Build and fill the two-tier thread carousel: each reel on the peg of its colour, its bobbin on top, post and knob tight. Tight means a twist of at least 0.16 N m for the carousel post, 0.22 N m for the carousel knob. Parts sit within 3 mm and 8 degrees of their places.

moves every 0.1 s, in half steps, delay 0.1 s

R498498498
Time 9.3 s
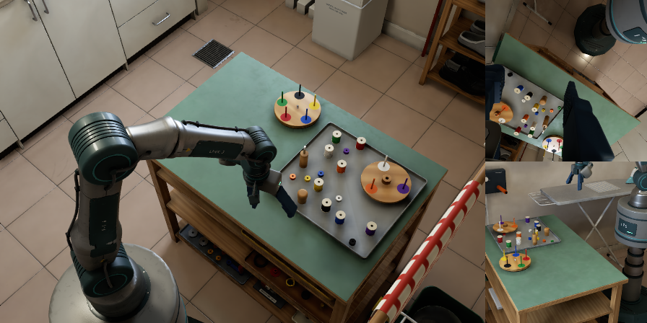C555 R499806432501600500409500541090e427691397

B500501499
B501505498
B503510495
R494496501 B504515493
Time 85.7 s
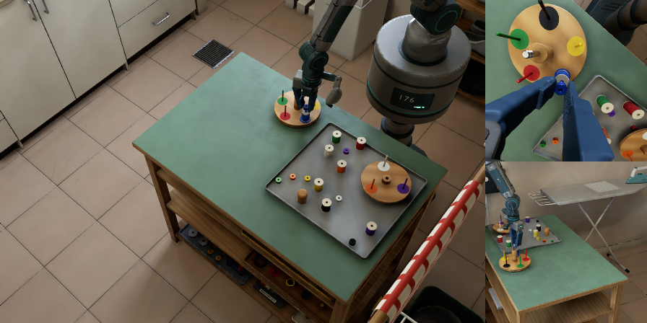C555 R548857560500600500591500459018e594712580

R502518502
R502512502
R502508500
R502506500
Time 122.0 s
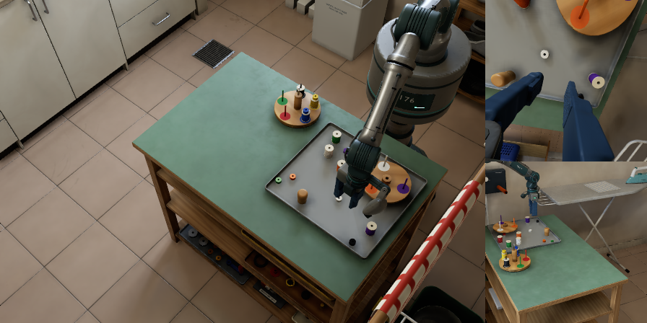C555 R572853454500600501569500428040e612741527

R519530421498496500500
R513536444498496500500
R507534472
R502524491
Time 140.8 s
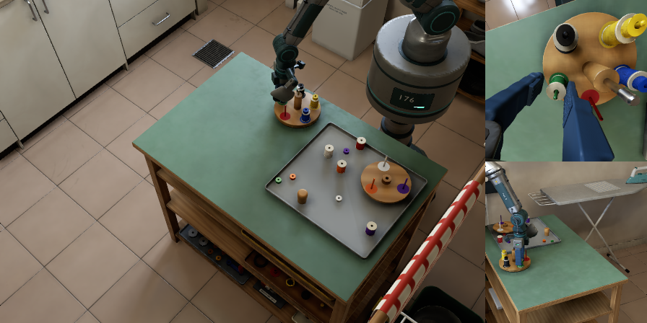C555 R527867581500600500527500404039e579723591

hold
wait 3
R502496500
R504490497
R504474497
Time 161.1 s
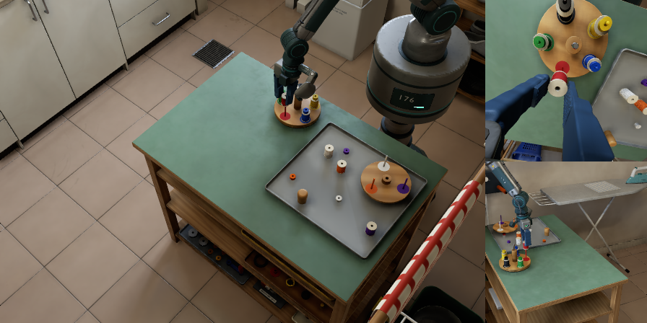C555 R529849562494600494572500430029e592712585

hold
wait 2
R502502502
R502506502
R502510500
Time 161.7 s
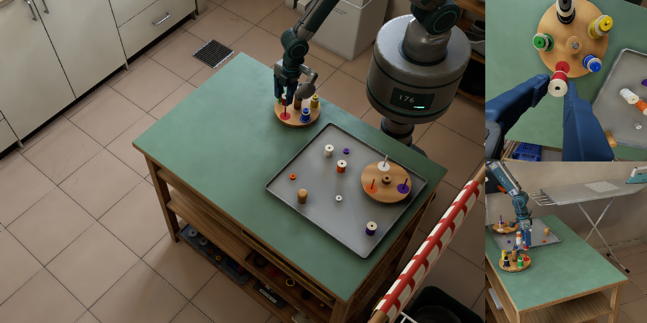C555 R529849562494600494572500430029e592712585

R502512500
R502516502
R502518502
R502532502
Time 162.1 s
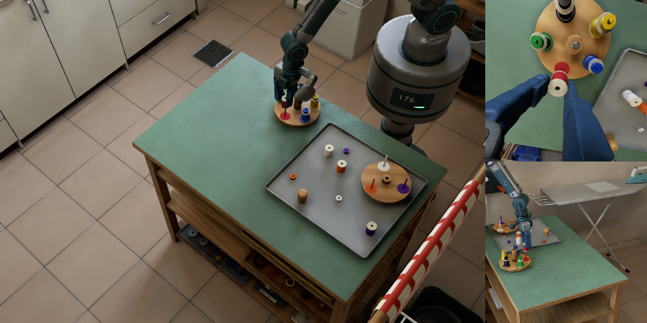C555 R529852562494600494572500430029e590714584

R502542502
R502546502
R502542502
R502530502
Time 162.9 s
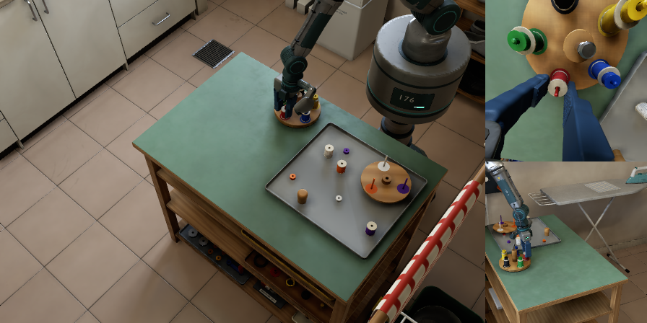C555 R529866562494600494572500430029e582722582

hold
R502504502500500500510
R502504502498500500507
hold
R502502502500500500500
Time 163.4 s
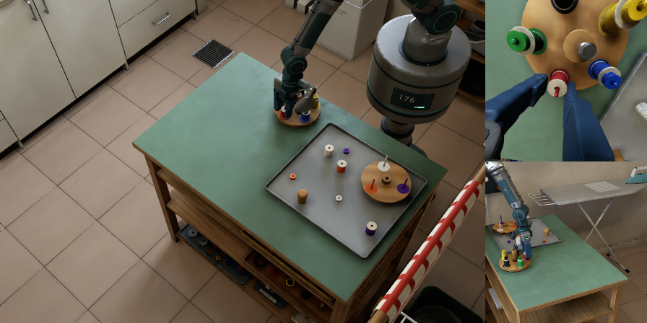C555 R529867562494600493572500430037e582722582

hold
hold
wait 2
R504494499
R504490499
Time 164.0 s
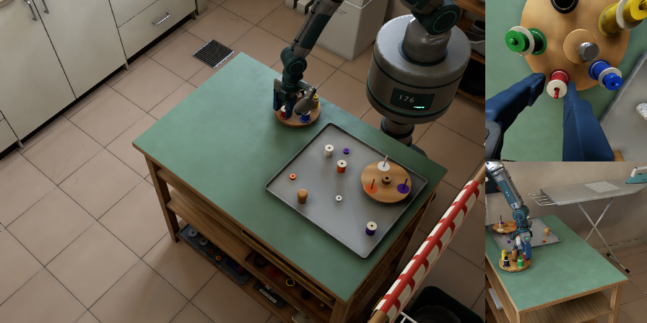C555 R529867562494600494572500430036e582723582

R504474499
R504458499
R513442491
R524438479
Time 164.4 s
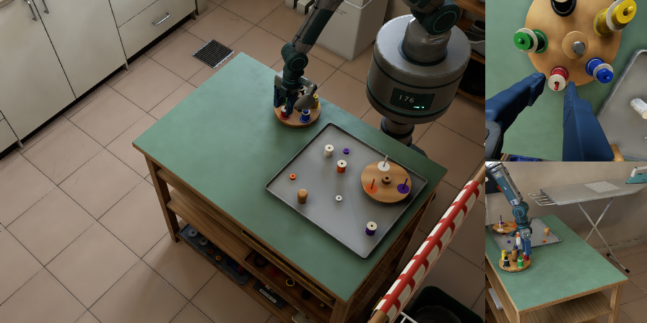C555 R530861562494600494572500430036e584720582

R547448460502500498500
R566466442504500497503
R576482430
R579492427502500498500
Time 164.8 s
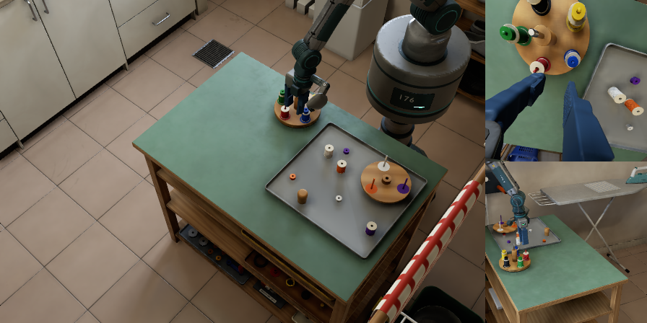C555 R540852551495600495572501430036e594712579

R579498429
R581500428499500496500
R581500428
R579500427502500498500
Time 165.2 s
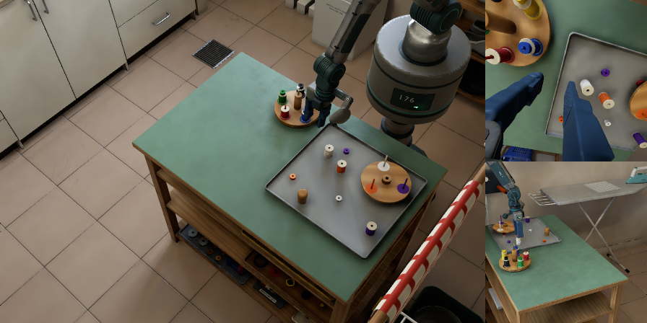C555 R557852536496600496572500430039e603709570

R579500427
R581500426500500498500
R581500426500500498500
R579500427
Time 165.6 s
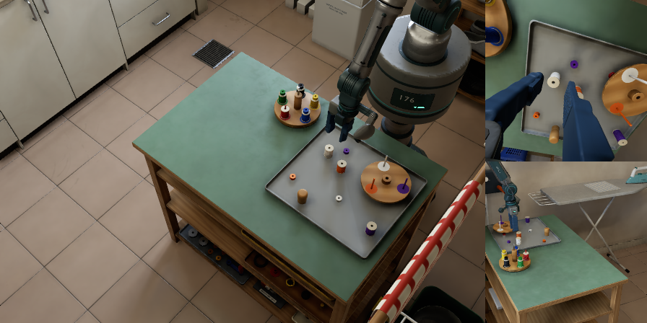C555 R574852520497600498571501430039e611709561

R579500427499500496500
R579500427499500496500
R581500426502500498500
R581500426502500498503
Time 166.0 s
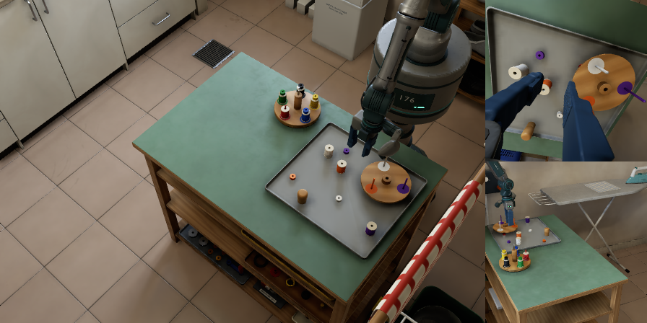C555 R591853504498600499571501430039e620710552

R577504429
R570510435499500496500
R557522450
R540530465
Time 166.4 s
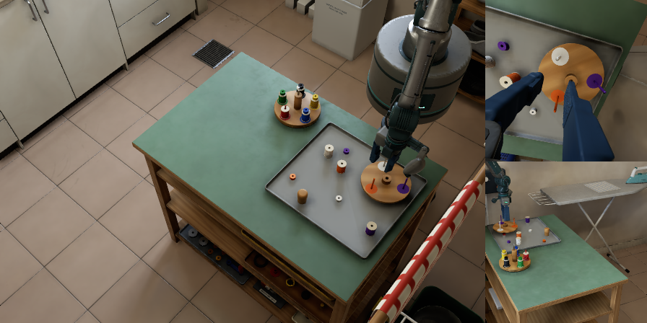C555 R606855489499600500571501430039e628714543

R519528484
R505520495
R500510500
R500504502
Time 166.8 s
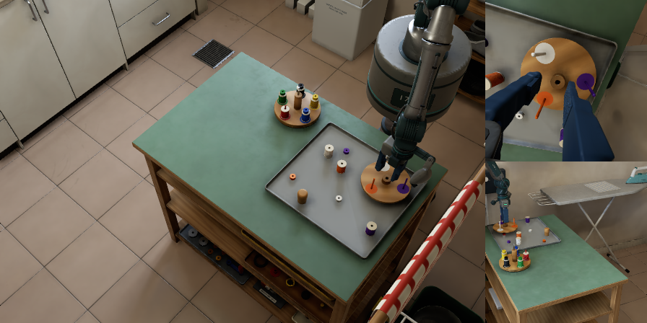C555 R610860485500600500571500430042e630718537

hold
hold
hold
R500508502500500500497
R500520502500500500494
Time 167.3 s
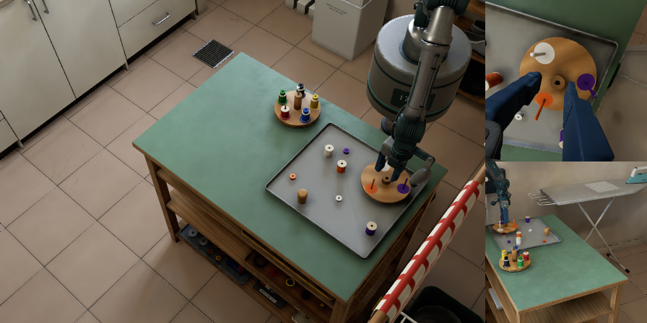C555 R610861485500600500571500430042e629719537

R500528500
R500526500
R502520502
R502512502
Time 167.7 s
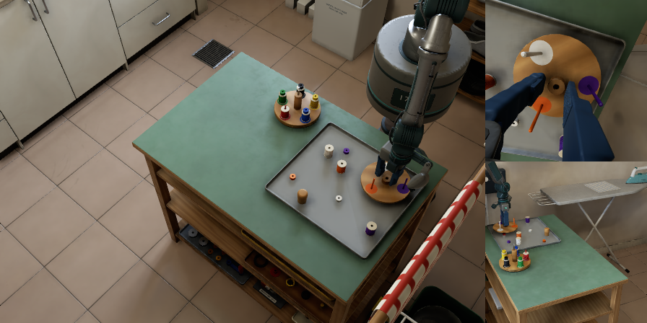C555 R610867485500600500571500430036e628722534

R500508502
R499506504
hold
R500500502
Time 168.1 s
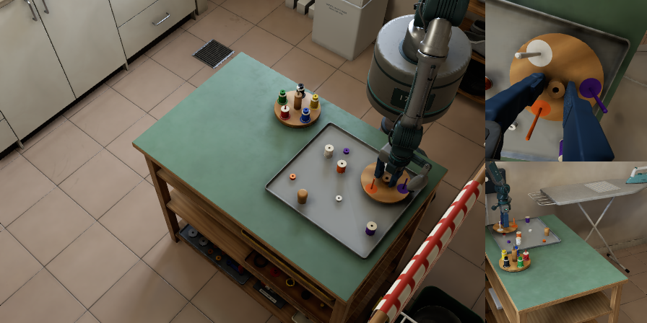C555 R610869486500600500571500430036e628724533

hold
R500498502500500500482
hold
hold
hold
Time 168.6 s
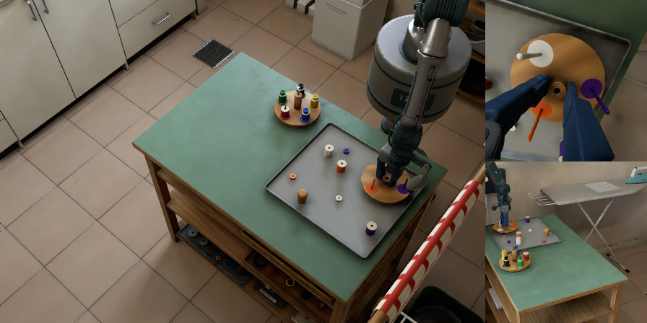C555 R610869486500600500571500430028e627724532

hold
hold
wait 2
R502478502
R498458502
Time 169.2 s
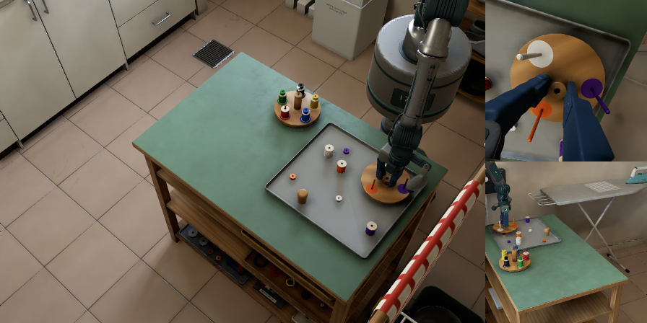C555 R610869486500600500571500430028e627724533

R484442509
R463442518
R435454530
R414474540
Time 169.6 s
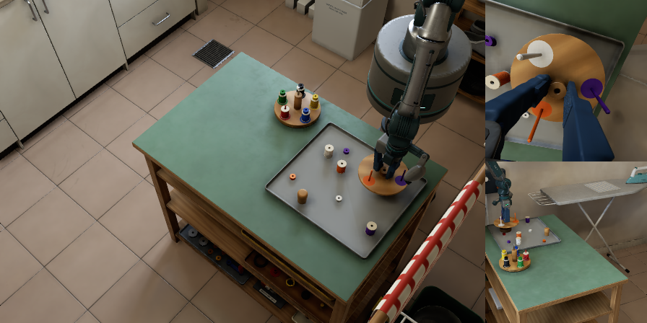C555 R604858488500600499571499430028e627718539

R403490544
R401498545
R403502546
R403502546
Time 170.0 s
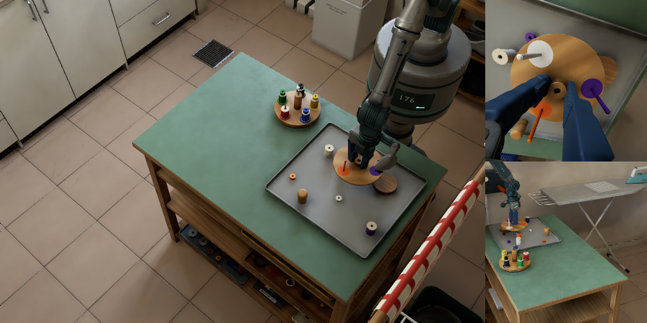C555 R583857497501600499571499430028e617717545

R403502546
R403502546
R403502544
R405502544
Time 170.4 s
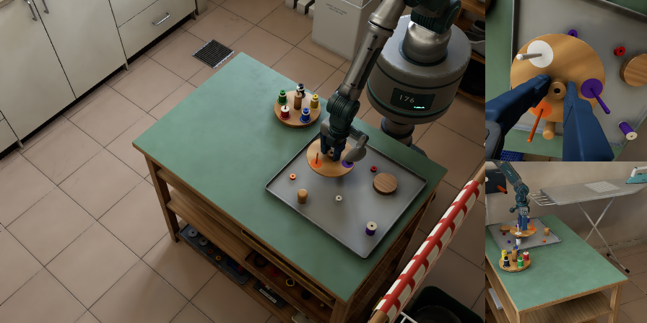C555 R562858507501600500571499430028e605720551

R405502546
R405502546
R403502546
R403502544
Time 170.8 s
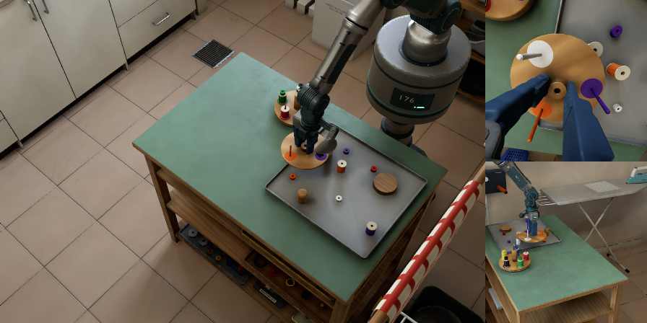C555 R541859516501600500571499430028e594725556

R405504544
R407506543
R411516543
R418526539
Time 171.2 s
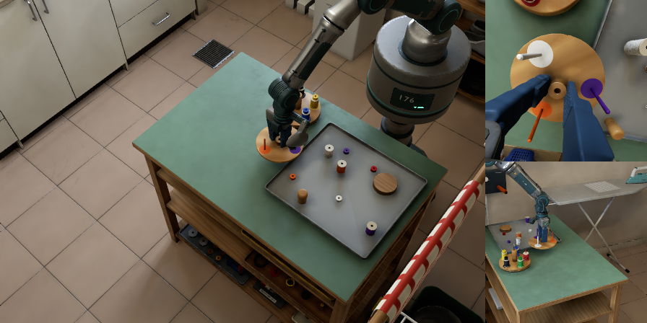C555 R520861525501600500571499430028e583732561

R440536528
R465540517
R486534509
R496522503
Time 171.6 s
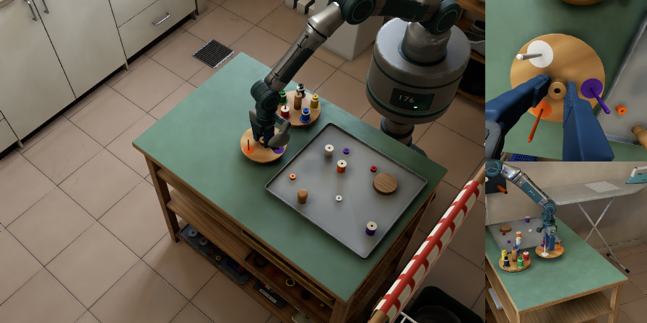C555 R508869531500600500571500430028e574743564

R502508502
R504502501
hold
hold
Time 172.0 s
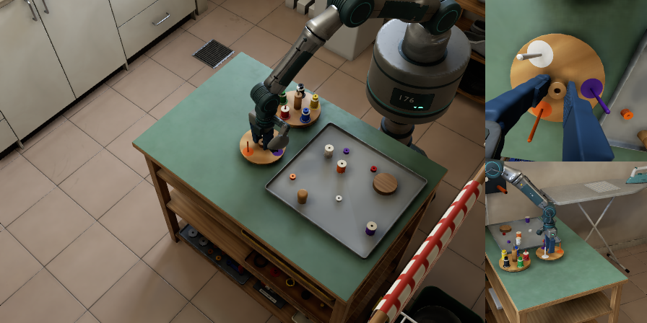C555 R508872531500600500571500430028e573745564

hold
R502500500
R502504500
R502508502
R502508502
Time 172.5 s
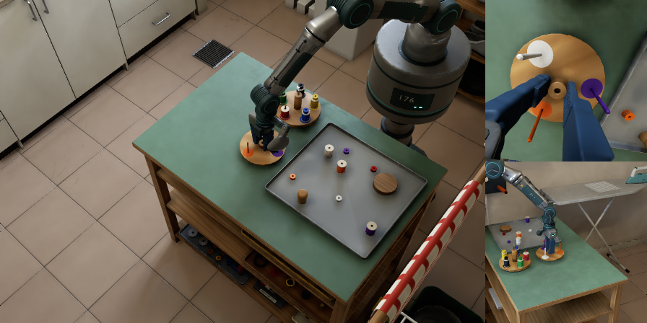C555 R508873531500600500571500430028e573746563

R502506502
R502504502
R502504502
R502502502
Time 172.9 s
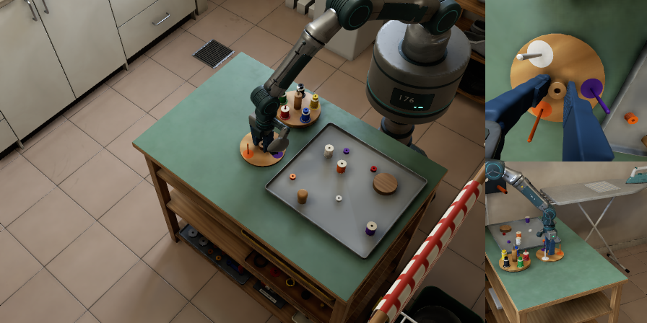C555 R508875531500600500571500430028e572748563

R502500502500500500500
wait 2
R502500502500500500510
R502500502500500500508
hold
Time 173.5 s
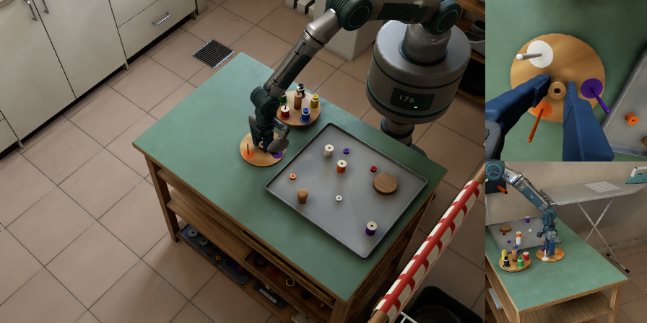C555 R508875531500600500571500430029e572748563

hold
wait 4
R504498501
R504492499
R504474499
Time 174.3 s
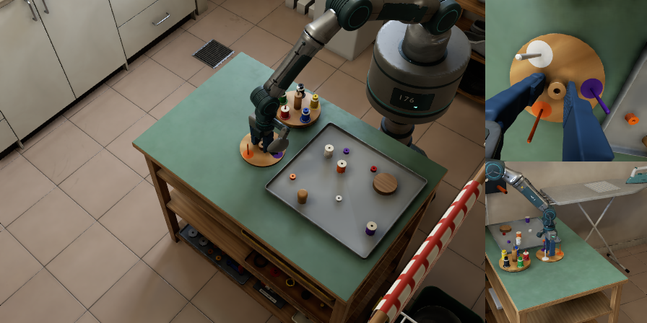C555 R508875531500600500571500430036e572748563

R504452501
R504428501500498500500
R508416500500494500500
R529422494500484500500
